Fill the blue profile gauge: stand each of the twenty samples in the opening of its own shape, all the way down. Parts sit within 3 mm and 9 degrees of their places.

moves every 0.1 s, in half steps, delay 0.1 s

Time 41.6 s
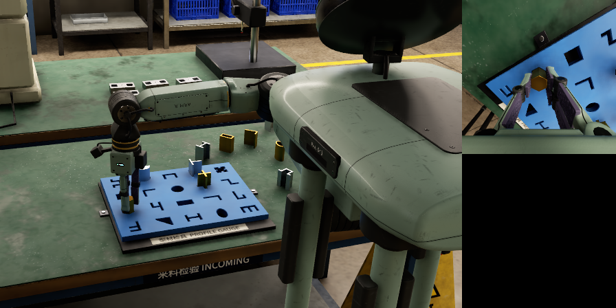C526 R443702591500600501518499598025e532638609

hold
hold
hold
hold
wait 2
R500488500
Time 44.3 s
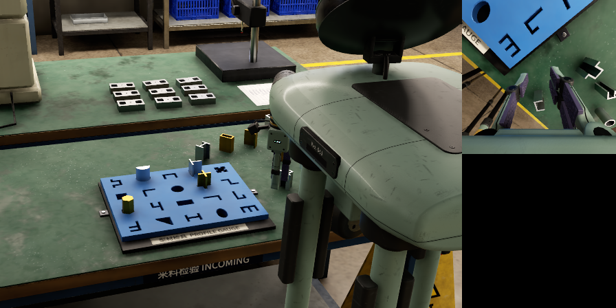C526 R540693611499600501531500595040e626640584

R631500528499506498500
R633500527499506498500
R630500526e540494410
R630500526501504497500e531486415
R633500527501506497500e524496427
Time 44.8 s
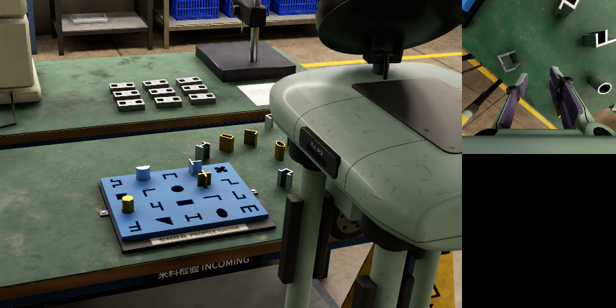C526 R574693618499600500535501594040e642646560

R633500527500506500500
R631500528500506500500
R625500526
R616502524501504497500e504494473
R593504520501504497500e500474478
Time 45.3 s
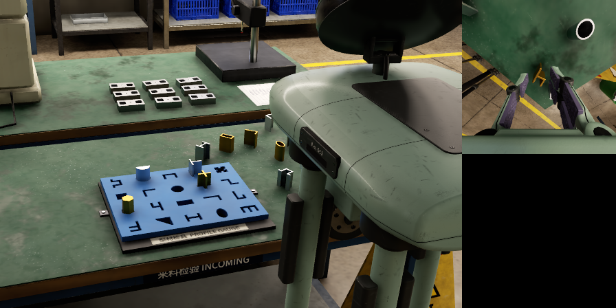C526 R608693625499600500539501592040e647647545

R565504514501504497500e498478487
R533510508e500496496
R511516504e500502500
Re500502500
hold
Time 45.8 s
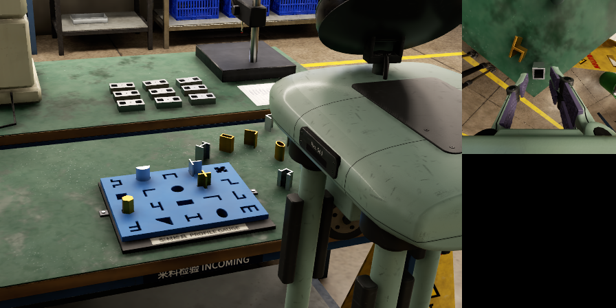C526 R623695628500600500542500591040e647645541

R498500501
hold
hold
hold
R500506500
R500514500
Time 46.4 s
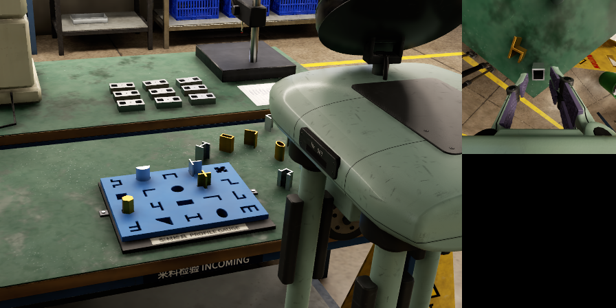C526 R623695628500600500542500591040e647645541

R499526498
R499532498
R499534498
R500530500500500500492
R500520500
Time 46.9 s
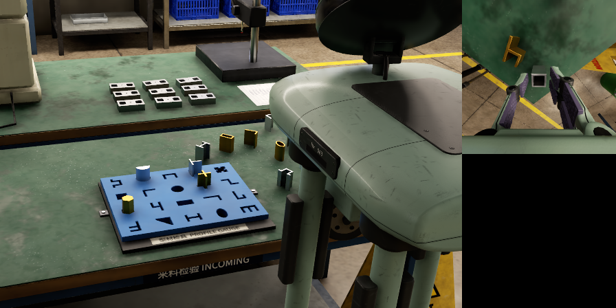C526 R623703628500600500542500591040e648648541

R500510500
R500504500
hold
R500500500500500500483
hold
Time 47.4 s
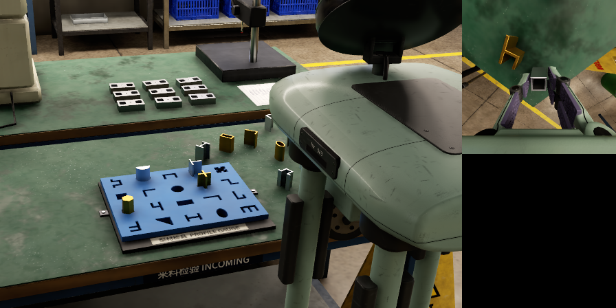C526 R623705628500600500542500591031e648650541

R500502500
hold
hold
hold
hold
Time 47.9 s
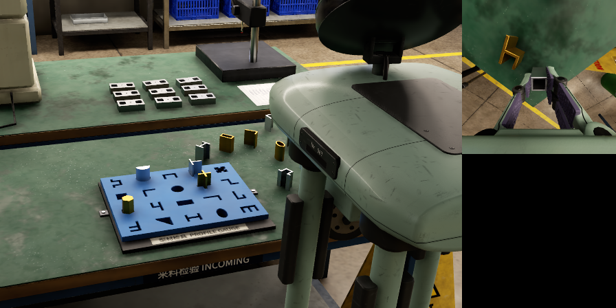C526 R623705628500600500542500591025e648650541

hold
R500492500
R500476500
R500448500
R496424500
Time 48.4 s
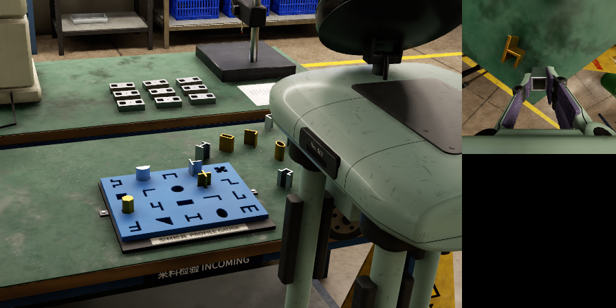C526 R623702628500600500542500591025e648649541

R479416497500502500500
R457422495500506500500
R425448493500510500500
R397474492498512501500
R378492490498514501500
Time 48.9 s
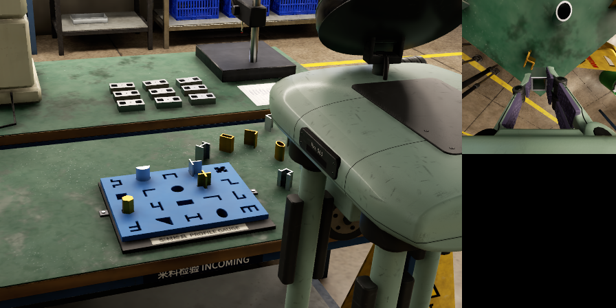C526 R611684626501600500546499589025e645638543

R373498488501516502500
R368500486501516502500
R370500487501516502500
R368500488499516503500
R370500487499516503500e464486574
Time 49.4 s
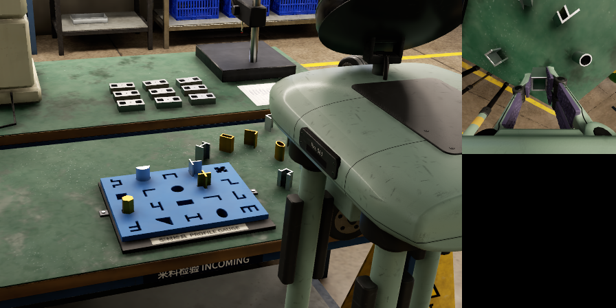C526 R578683623501600501558499581025e640631555

R370500487501516502500e457500587
R368500486500516500500e446498592
R370500487500516500500e437506597
R368500486499516503500e426500593
R371500489499516503500e419512593
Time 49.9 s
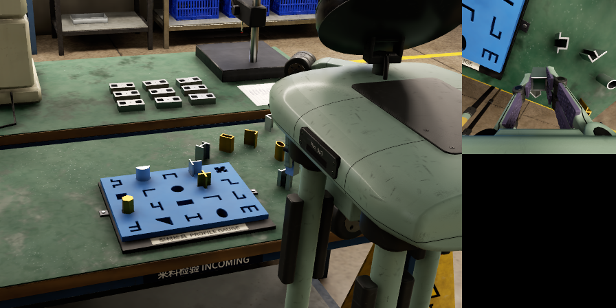C526 R543683619501600500569499572025e626629578

R368500488501518502500e408508589
R368502488501516502500e398496578
R373500488501516502500e394500569
R368500488501516502500e386512567
R368500488501516502500e381504553
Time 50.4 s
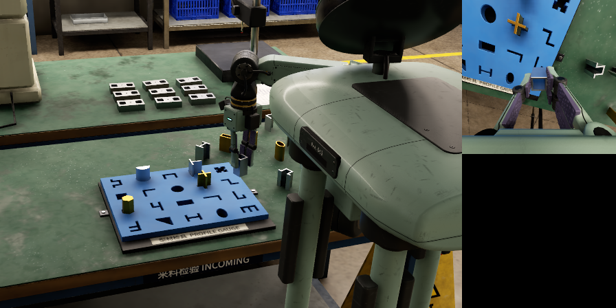C526 R509683616500600500579500561025e601629600

R372500486501516502500e380490538
R370498487501516502500e377486527
R371500489501516502500e375492519
R369500490501516502500e373520519
R371500489503516501500e371526511
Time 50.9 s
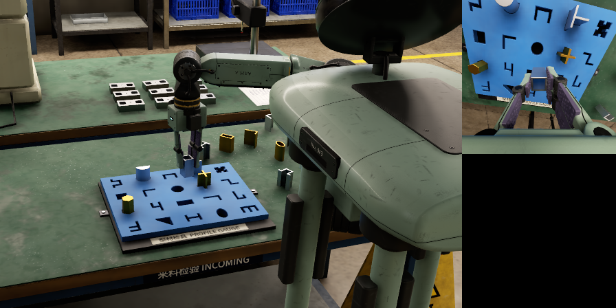C526 R475683612501600499587500549025e568628610

R371506489501516502500e371520498
R377522491501516502500e379516487
R384538492501516502500e388522483
R410554494503512501500e417530486
R440558497504508503500
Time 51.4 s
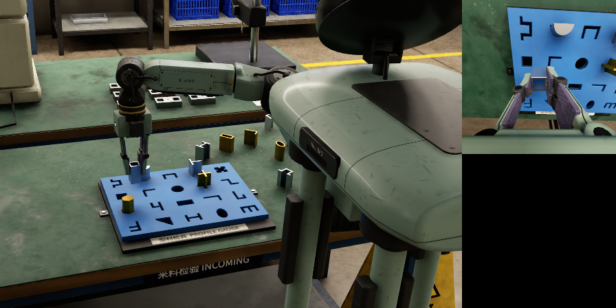C526 R443689609501600499593499536025e535634609

R470546502
R490528503
R500510504
hold
R501500502
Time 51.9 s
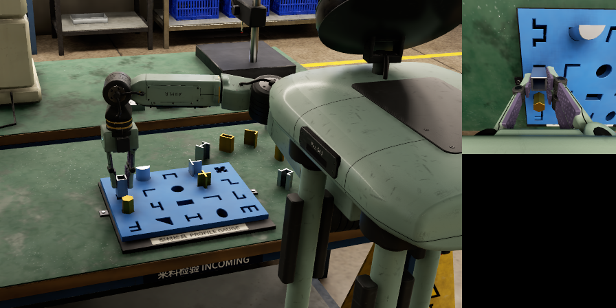C526 R437697609500600501594500534025e528639608

hold
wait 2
R500500500497500499500
R501502502
R501506502497502499500
R501506502
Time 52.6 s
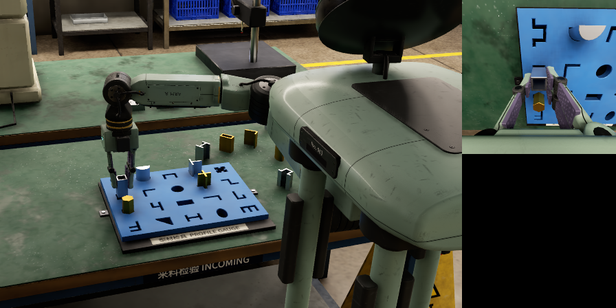C526 R437698609500600499594500534025e527639608

R500508500
R500508500
R500510500
R500510500
R500510500
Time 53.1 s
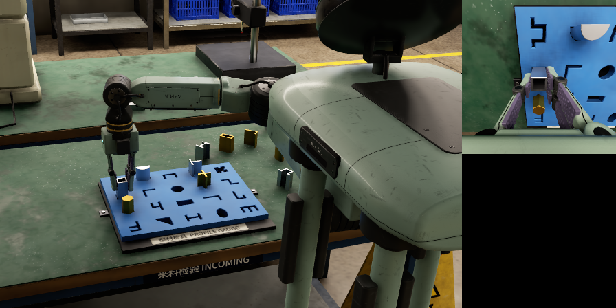C526 R437700609500600499594500533025e528641608

R500508500
R500508500
R500510500
R500508500
R500504500
